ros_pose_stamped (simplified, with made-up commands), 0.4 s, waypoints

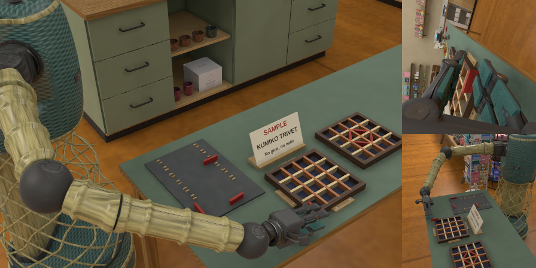R 961 -504 55, 76 60 -25, -20 -16 -97, 26. Base. Camera 747 -1398 982, -7 80 -59, 100 7 -3
pose: {position: {x: 0.9614, y: -0.5044, z: 0.0548}, orientation: {x: -0.712, y: 0.345, z: -0.267, w: 0.550}}
gripper: {position: 0.0260}
base: {forward: 0.0000, left: 0.0000, turn_left: 0.000}

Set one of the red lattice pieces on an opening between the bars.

pose: {position: {x: 0.9592, y: -0.5015, z: 0.0891}, orientation: {x: -0.743, y: 0.359, z: -0.249, w: 0.507}}
